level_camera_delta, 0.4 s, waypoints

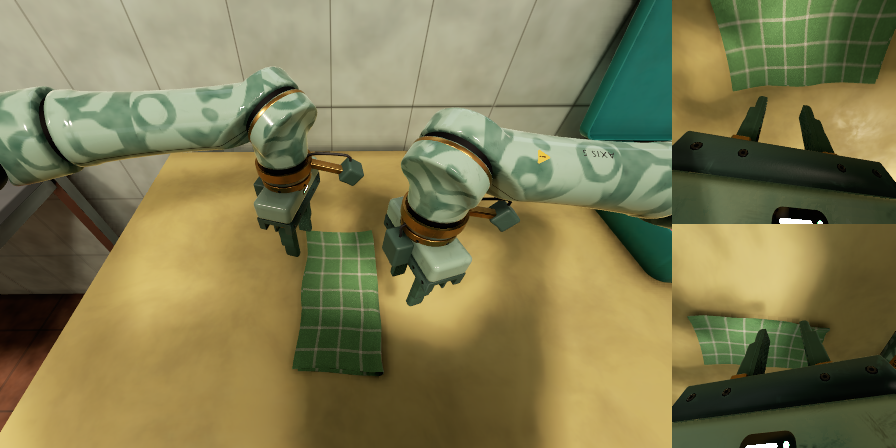R 101 372 222, -3 100 -1, 31 0 -95, 40. L -59 369 305, 4 100 0, -29 1 -96, 43. Base. Head 0 48. Camera 1254, 0 74 67, 100 0 0

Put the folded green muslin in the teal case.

R478517537499534502500 L496519462498466498500 B500500500
